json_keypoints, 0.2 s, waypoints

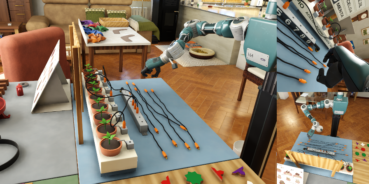R 484 -355 908, 4 -39 -92, 98 -18 11, 10, tips 18 29 106, 17 65 108, 6 43 74, -10 40 66, -21 39 60. Base. Camera 998 841 1414, -32 -85 -42, -94 33 5
{"arm": {"points": [480.1, -309.2, 1018.7, 469.8, -352.8, 906.3, 499.1, -358.0, 909.7], "thumb": [18.0, 29.4, 106.3], "index": [17.4, 65.2, 107.7], "middle": [6.4, 43.5, 73.9], "ring": [-9.8, 40.2, 66.3], "little": [-20.9, 39.1, 59.8]}, "base": [0.0, 0.0, 0.000]}

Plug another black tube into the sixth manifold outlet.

{"arm": {"points": [460.6, -310.3, 979.9, 444.8, -369.0, 875.3, 474.5, -372.7, 877.2], "thumb": [17.9, 29.3, 106.3], "index": [17.1, 65.0, 107.6], "middle": [6.4, 43.8, 73.7], "ring": [-9.9, 40.2, 65.6], "little": [-21.1, 39.2, 59.1]}}
